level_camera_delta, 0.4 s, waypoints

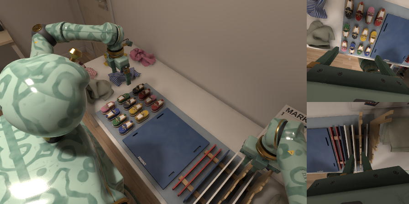R 320 581 207, 0 100 0, 78 0 -62, 22. L -165 520 614, 0 100 0, 66 0 -75, 110. Base. Camera 799, -2 76 65, 100 2 0

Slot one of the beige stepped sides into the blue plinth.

R511529492500521500500 L500500500 B500500500
